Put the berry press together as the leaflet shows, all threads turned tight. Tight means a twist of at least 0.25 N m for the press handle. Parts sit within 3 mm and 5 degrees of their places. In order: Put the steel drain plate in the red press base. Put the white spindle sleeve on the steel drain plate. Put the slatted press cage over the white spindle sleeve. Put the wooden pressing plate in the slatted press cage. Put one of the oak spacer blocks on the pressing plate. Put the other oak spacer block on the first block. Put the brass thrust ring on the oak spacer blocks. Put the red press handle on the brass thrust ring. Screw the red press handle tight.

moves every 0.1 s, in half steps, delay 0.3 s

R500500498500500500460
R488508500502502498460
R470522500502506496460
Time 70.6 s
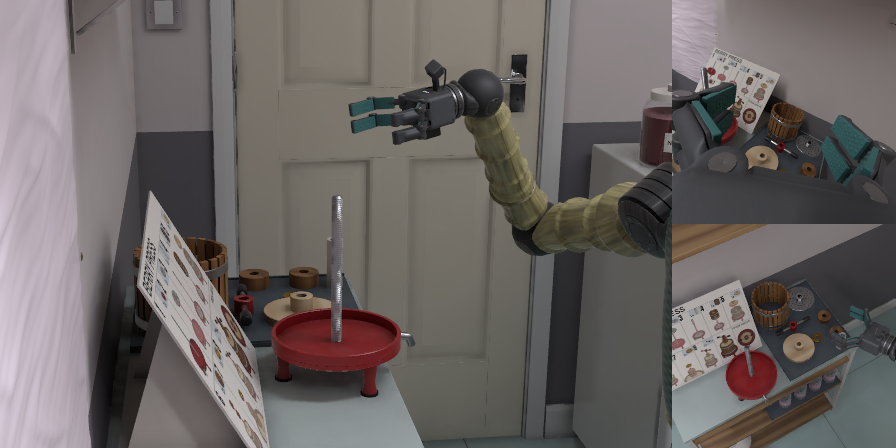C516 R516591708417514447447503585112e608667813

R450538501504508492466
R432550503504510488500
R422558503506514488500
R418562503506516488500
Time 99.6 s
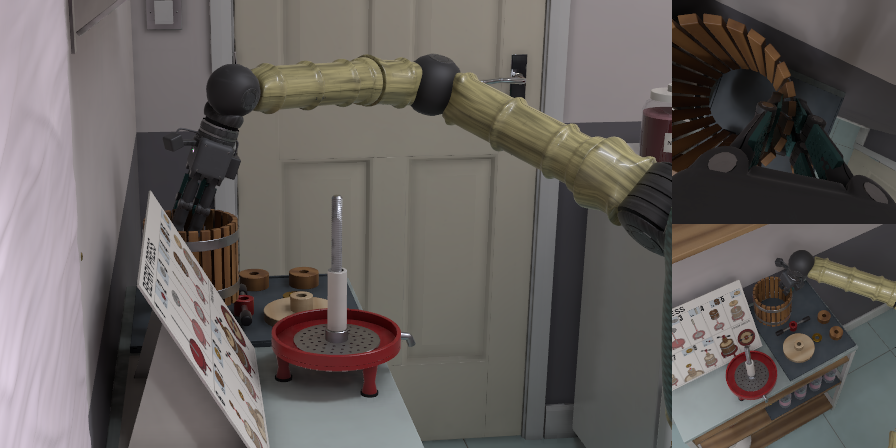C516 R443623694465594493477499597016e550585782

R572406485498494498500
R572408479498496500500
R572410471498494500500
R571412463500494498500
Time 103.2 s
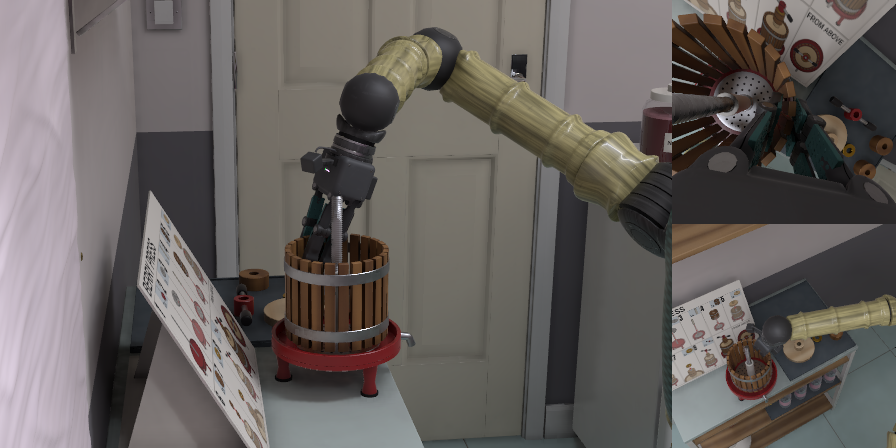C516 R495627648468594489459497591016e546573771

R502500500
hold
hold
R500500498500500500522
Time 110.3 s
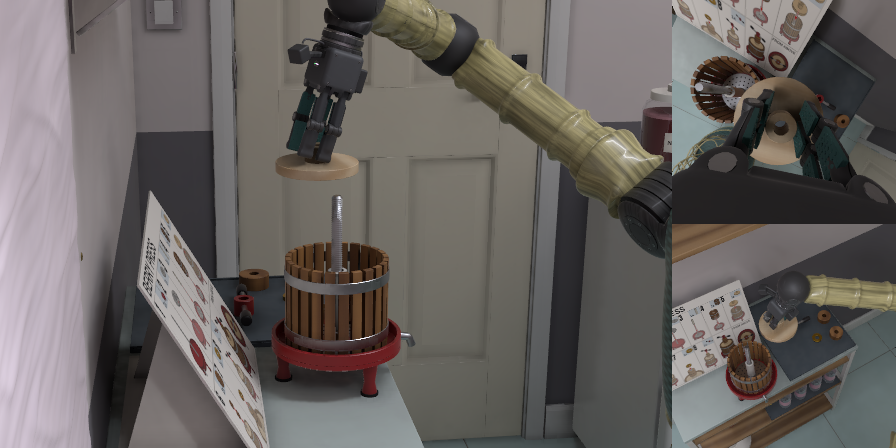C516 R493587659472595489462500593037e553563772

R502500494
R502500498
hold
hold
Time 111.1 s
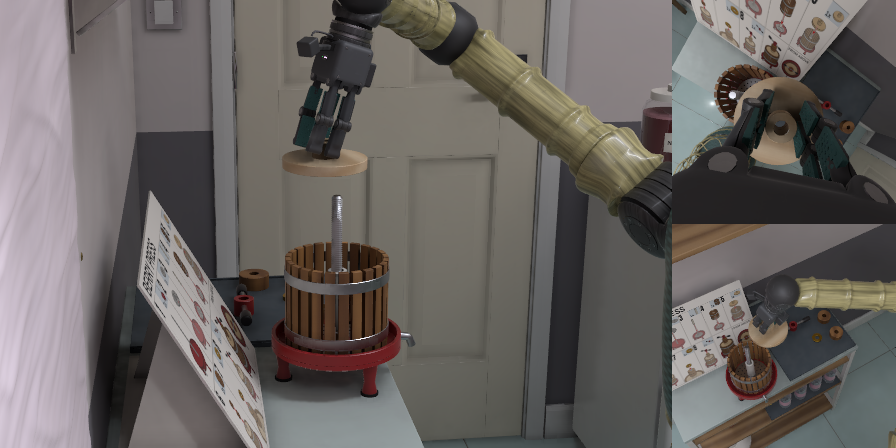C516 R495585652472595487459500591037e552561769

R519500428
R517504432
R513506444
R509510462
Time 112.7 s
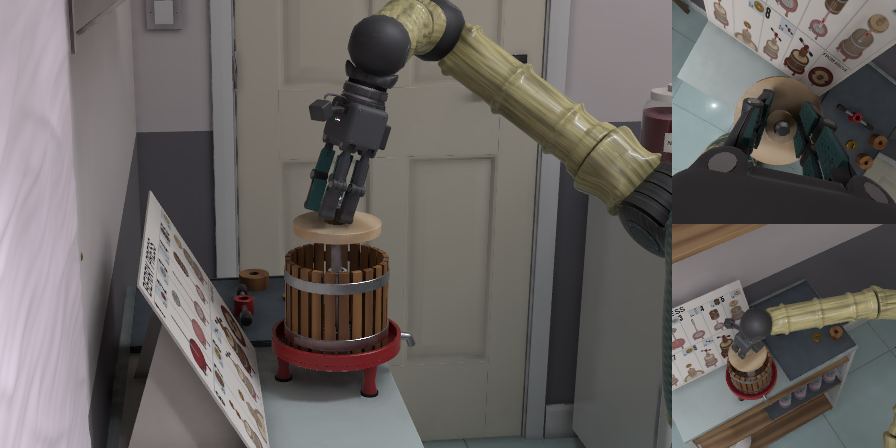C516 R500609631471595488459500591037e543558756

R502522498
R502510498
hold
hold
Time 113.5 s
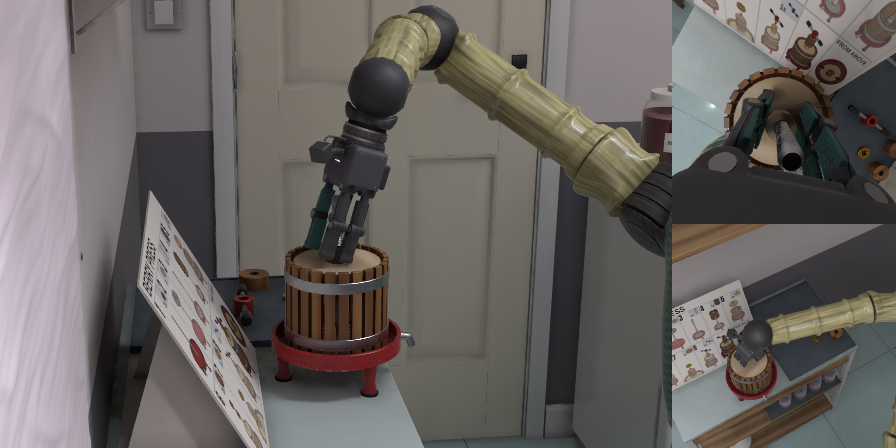C516 R500618631471595487459500591040e542561757

hold
hold
R520486508
R540470517500500500516
R557452533500502500500
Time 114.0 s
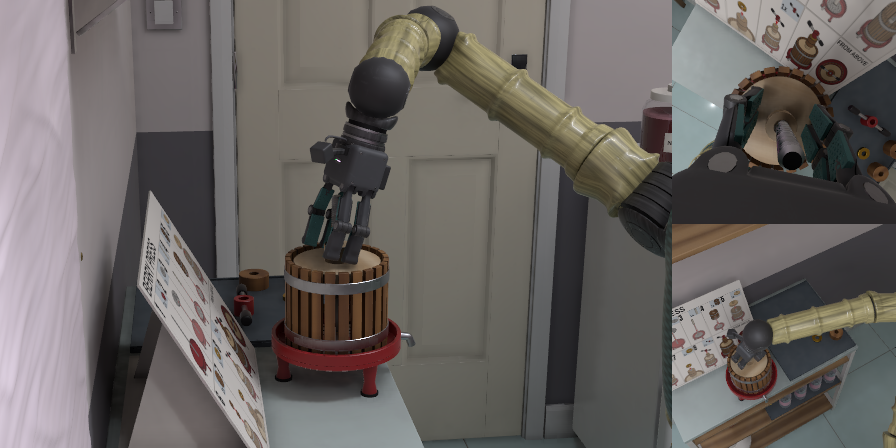C516 R500618631472595487459500591062e542562757

R557452547e533506547
R523476570500510500500e529528560
R481504590500518498500e525546568
R454522597500520498500e523554566
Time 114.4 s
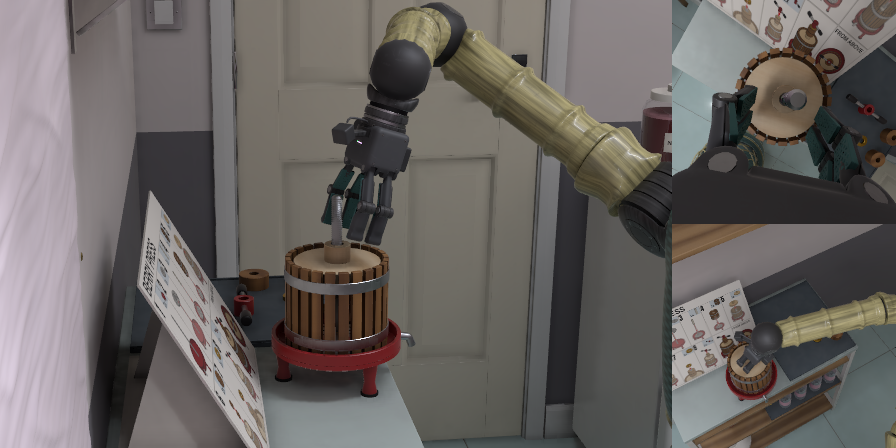C516 R510610638471595487459500591078e548561764

R446528595502520500500e521558560
R445528593502520500500
R444528595502520500500
R444528595502520502500
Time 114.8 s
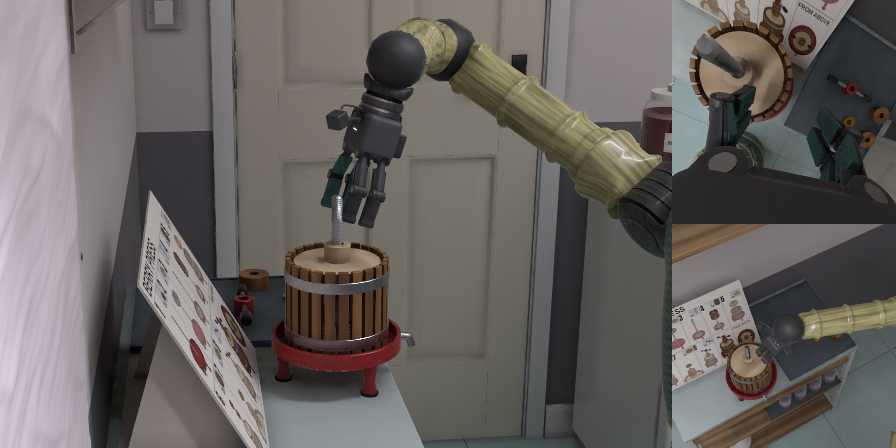C516 R503613658470595491472501596078e553572778

R446528595502520502500
R445528593502520502500
R444528595502520502500
R444528595502520502500
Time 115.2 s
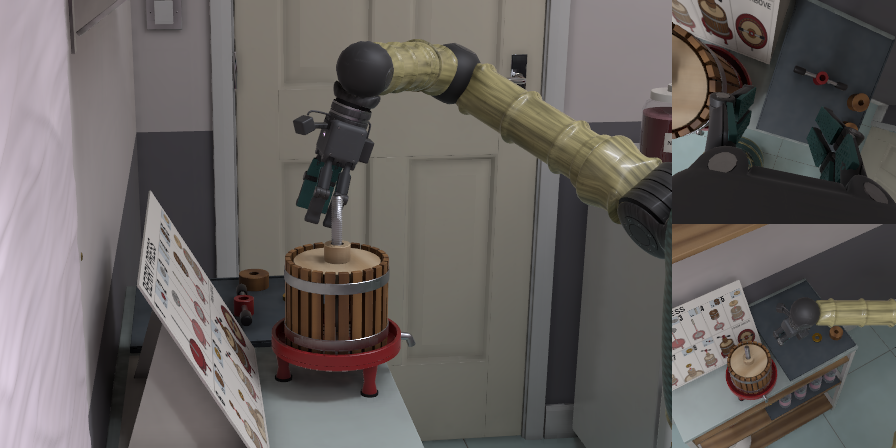C516 R492619678469595495486500599078e558585789

R446528595502520502500
R445530593502518502500
R445534591502518500500
R447544589502520500500
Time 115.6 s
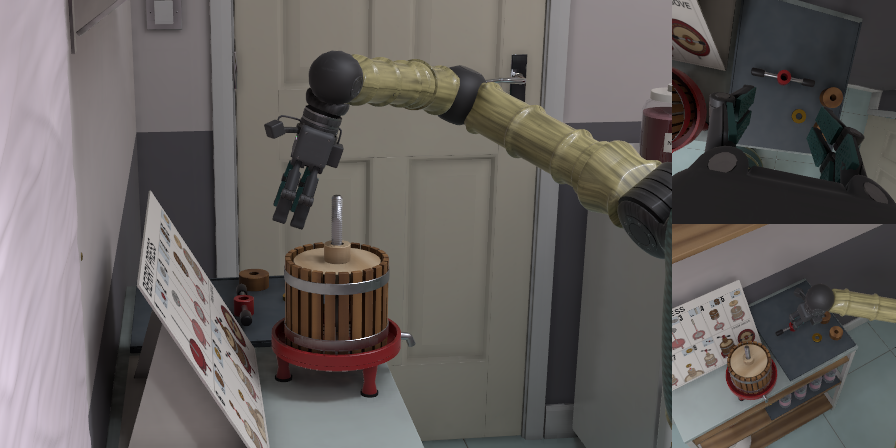C516 R480625699468595500501500600078e563597797

R451552583502520502500
R459562569502522502500
R469566553502522502500
R480556530502518502500
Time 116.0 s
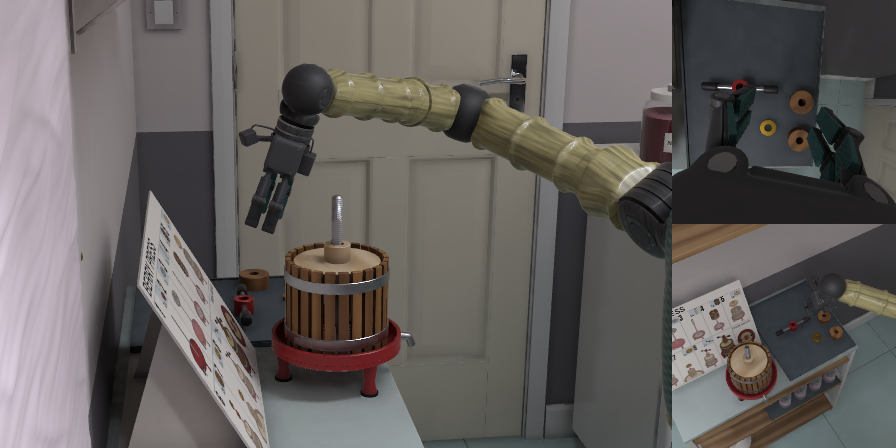C516 R469634717468595504514500599078e566606801

R492536512500512502500
R500518502
hold
hold
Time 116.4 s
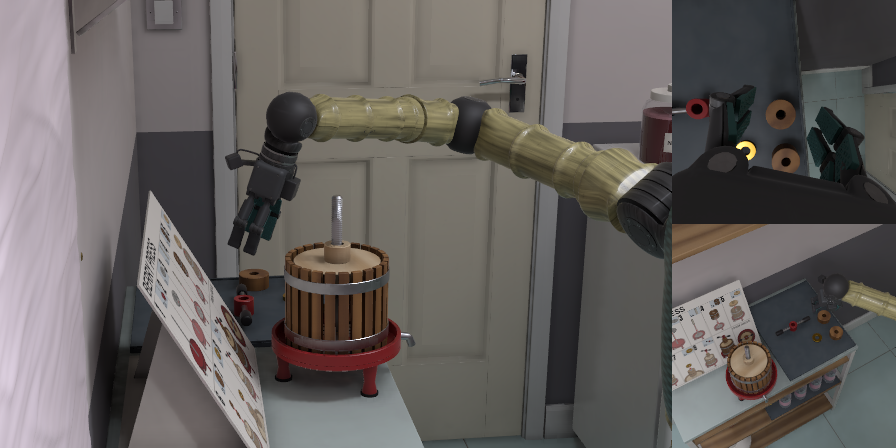C516 R464646725468594509527500596078e567610803

hold
R500500498
hold
hold
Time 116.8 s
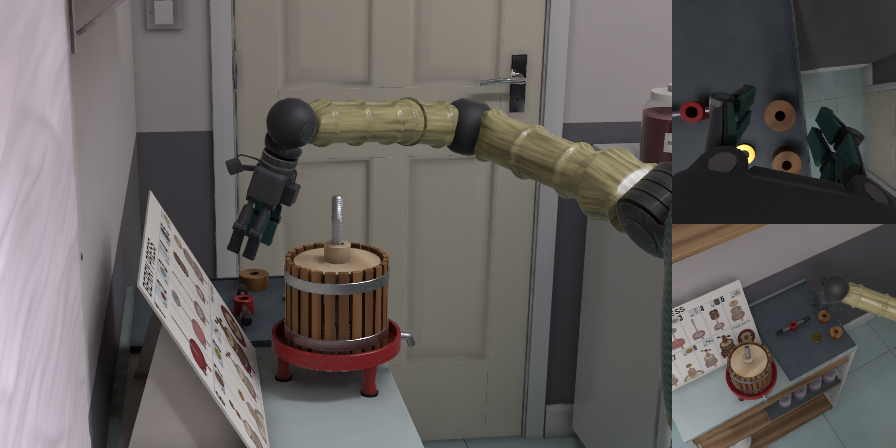C516 R464646725468594509528500596078e568611803

hold
hold
hold
hold
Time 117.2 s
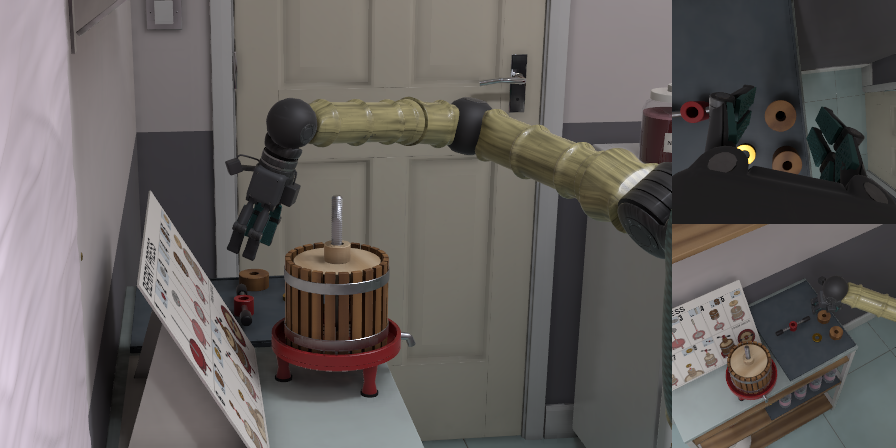C516 R464647725468594509528500596078e568611803

R502496496
hold
hold
hold
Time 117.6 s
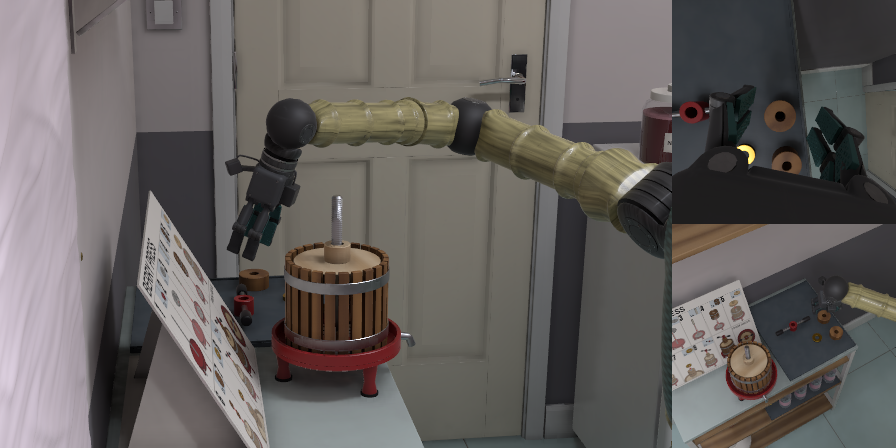C516 R464647725468594509528500596078e568611803

R500520500
R498540500
R496550500
R494546502
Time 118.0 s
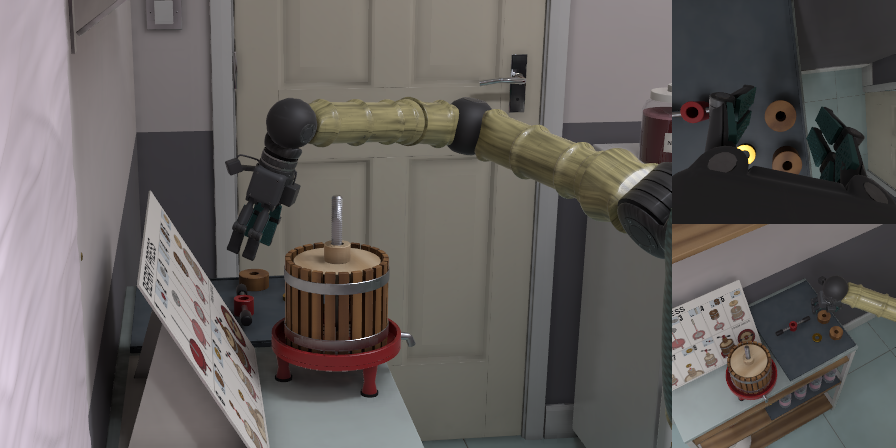C516 R464648725468594509528500596078e568611803

R496538500
R498524500
R500510498
hold
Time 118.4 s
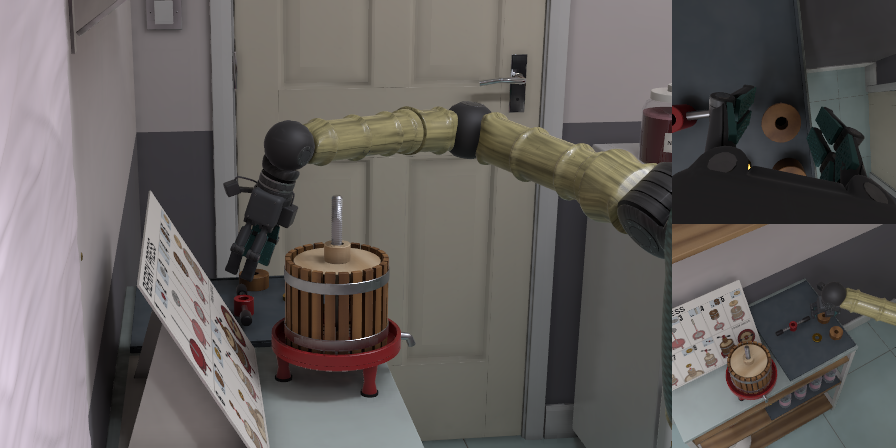C516 R462658725468594509528500596078e568613803

hold
R500498500500500500460
R500498500500500500460
R500498500500500500460
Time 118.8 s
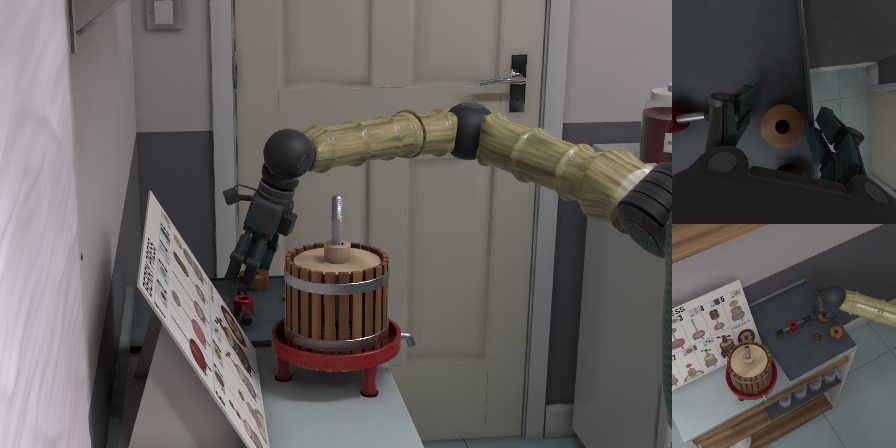C516 R462660725468594509528500596078e568613803

R502498498500500500460
R502498498500500500490
R500498498502500500490
R500498500502500500490
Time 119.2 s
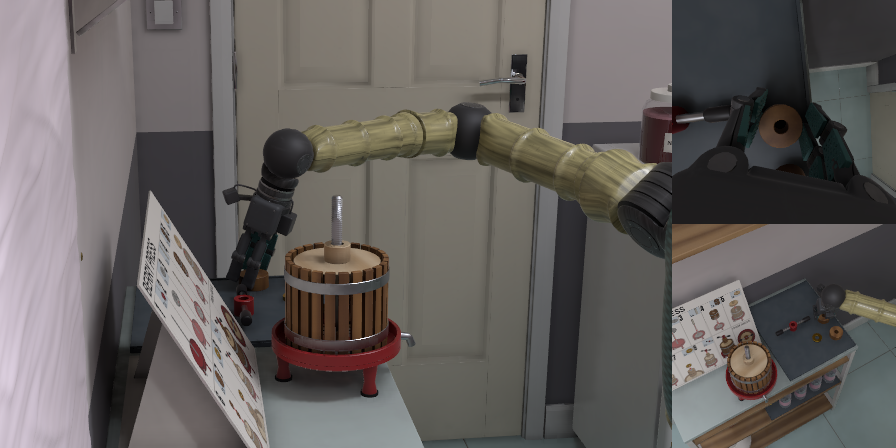C516 R462660725468594509528500596052e568613803

hold
hold
hold
hold
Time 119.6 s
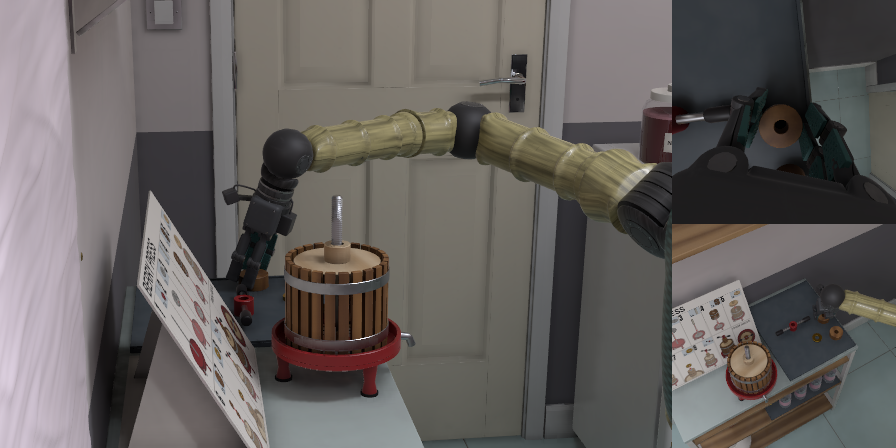C516 R462660726468594510528499596052e567613803

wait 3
R504472498
R510444496500498500500
R524418494500492500500
R538406489500486500500
R546398479500480500500
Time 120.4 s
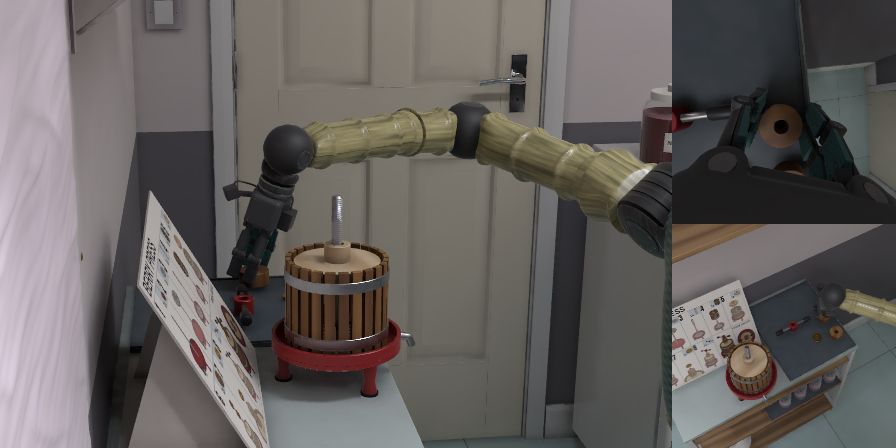C516 R463654725468594509527500596052e568612803

R547402465500478500500
R547410447500478500500
R547422429500480498500
R545432415500482498500
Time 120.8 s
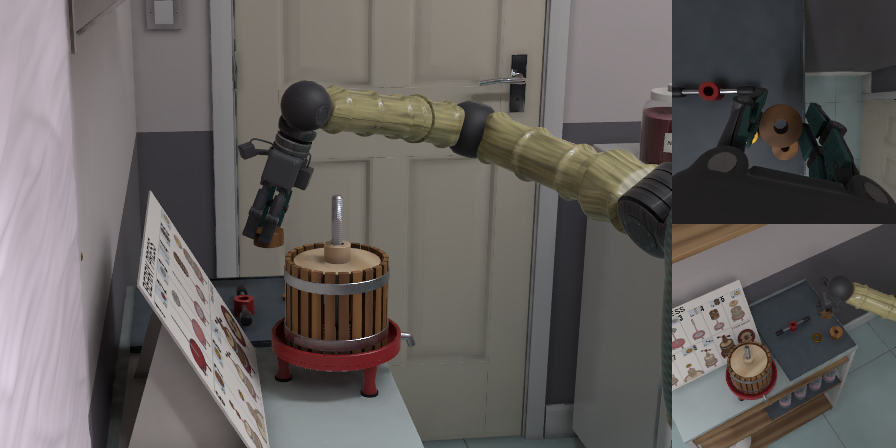C516 R472634721467594505514500599052e570611804

R543442407500484500500e474442470
R540448403500482500500
R538454401500482498500
R536454399498482498500
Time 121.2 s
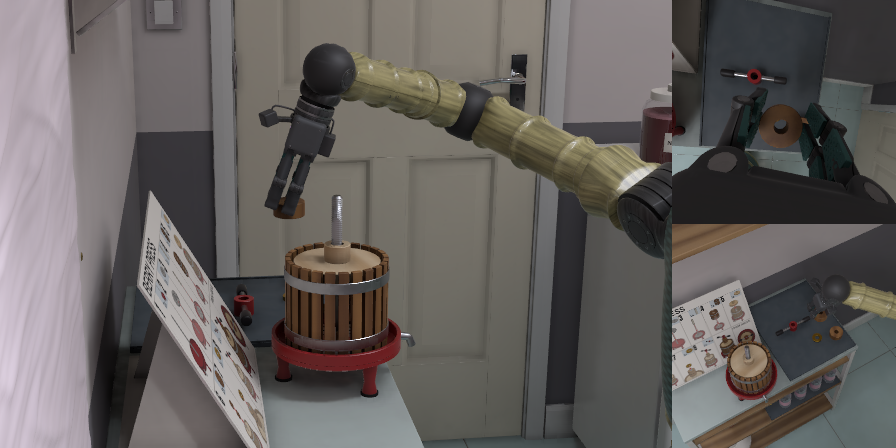C516 R481619705466594501500500600052e566600800

R538454397498482500500
R540454397498482500500
R538454399498482500500
R538454399500480500500
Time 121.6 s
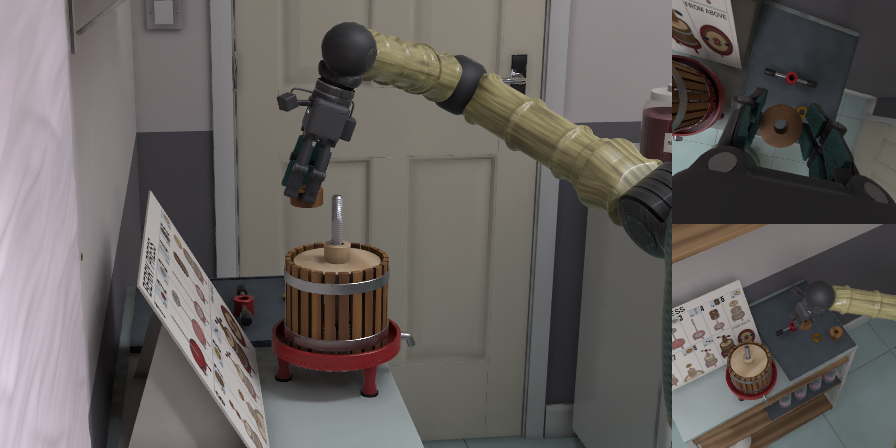C516 R489609684467594496487499599052e560584791

R538456399500480500500e475438440
R538454397498482500500
R536456399498482498500
R537458407498484498500
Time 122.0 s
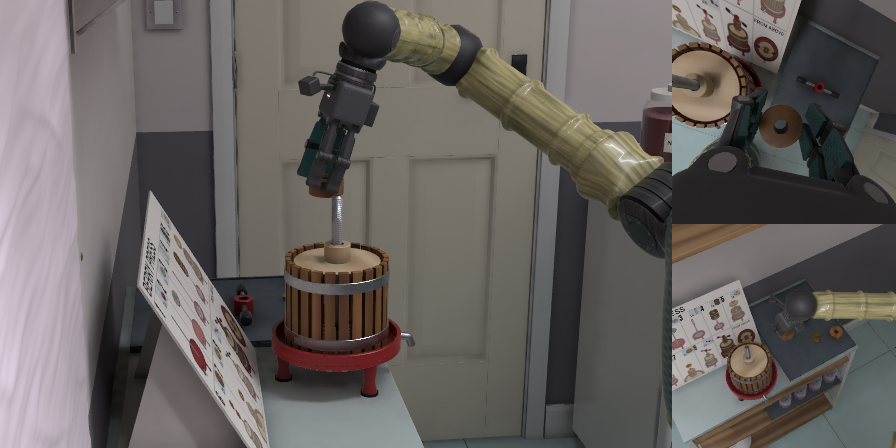C516 R498599662467594492474499596052e555569778

R533462417498486500500
R523472440498488500500
R513482462500492500500
R506494482500496500500
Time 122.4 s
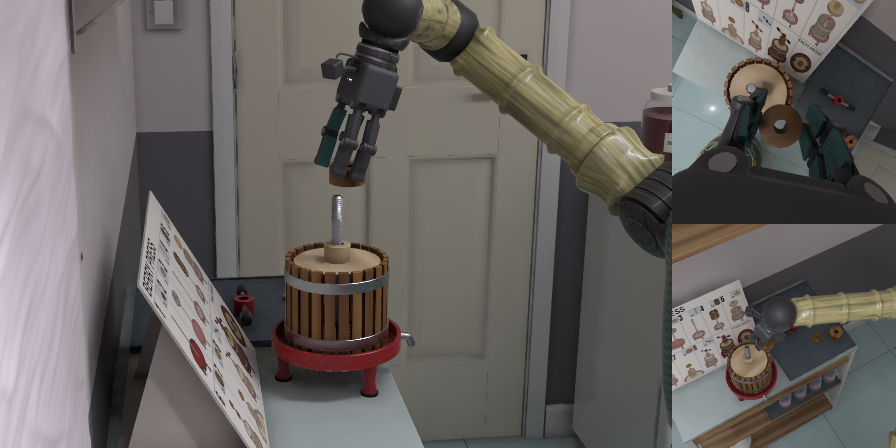C516 R505590643469594488463499593052e552557765

R504498492
hold
hold
hold
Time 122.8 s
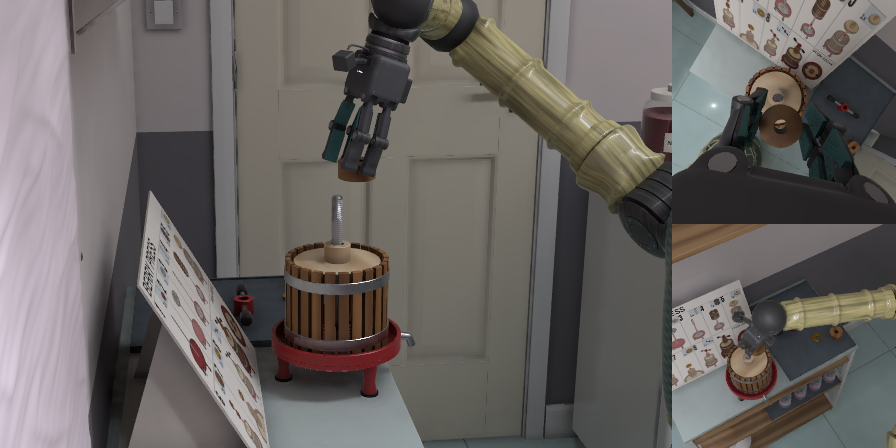C516 R507588638470594487459500591052e551554761

hold
R500500500
hold
R500502500
hold
R500500500
hold
R500498498
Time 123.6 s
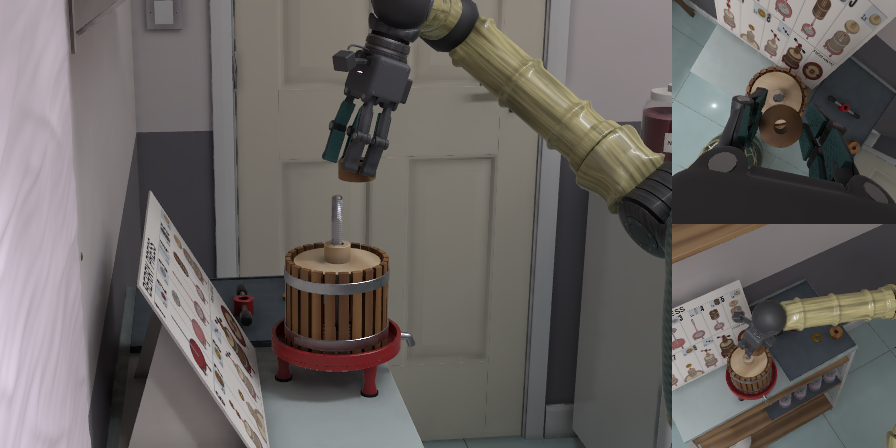C516 R507588638470594487459500591052e551554761

R490498490
R478500480
R472504472
R474506474
R482510482
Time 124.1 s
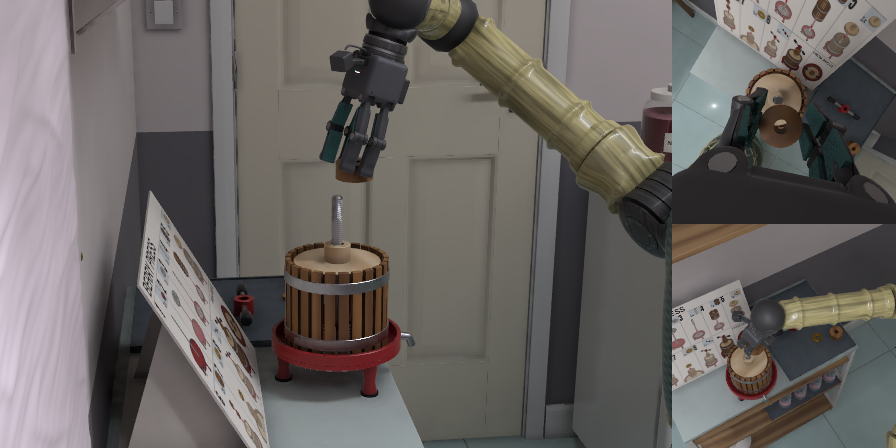C516 R505588636470594487459500591052e550553759

R490512490
R496516496
R500518498
R502522500
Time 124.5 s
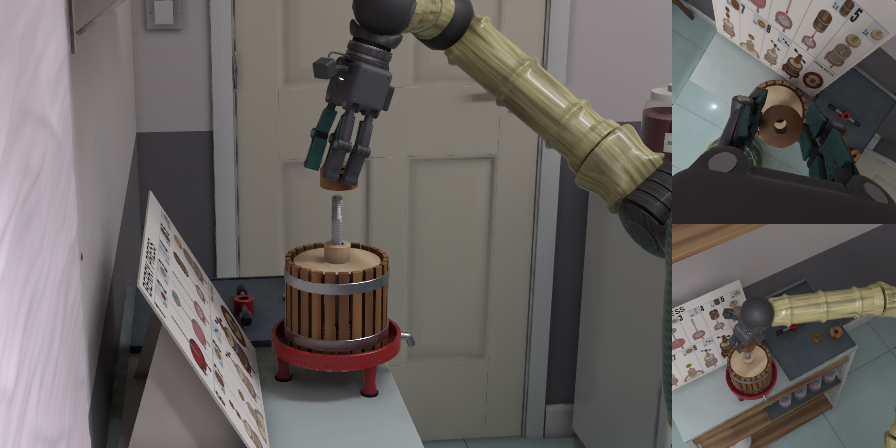C516 R500591632470594487459500591052e547552755

R502528500e492516506
R502542500
R500556498
R500558498
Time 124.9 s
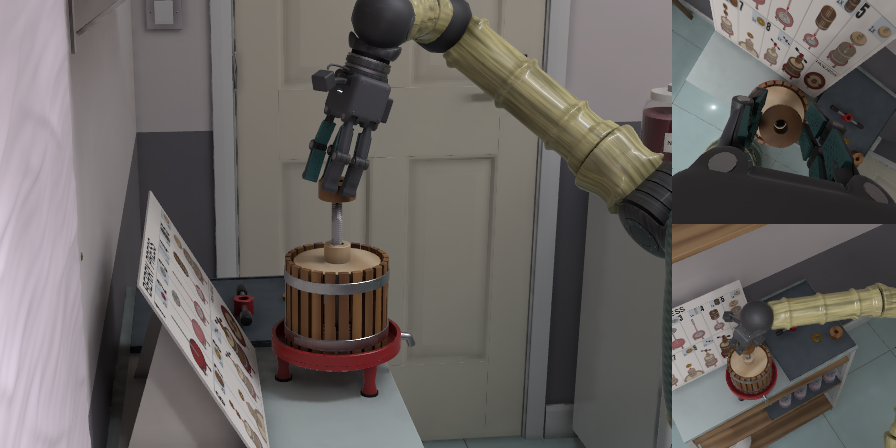C516 R500596632470594487459500591052e546554756

R502552500
R502540500
R502524500
R502510500
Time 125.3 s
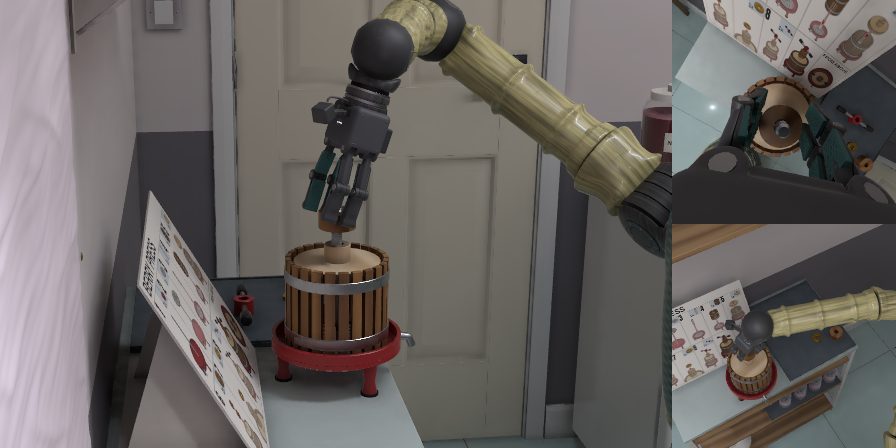C516 R500608631470594487459500591052e544558757

hold
hold
R500500500500500500522
hold
hold
